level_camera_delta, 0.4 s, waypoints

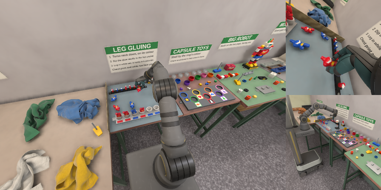R -26 567 579, -7 99 -9, -97 -5 24, 9, tips 13 24 104, 14 56 105, 6 37 55. Base. Head -15 48. Camera 1442, 0 74 67, 100 0 0

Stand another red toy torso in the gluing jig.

R541484476540490499491t501514496i501487496m500501497 B500500500 E503497
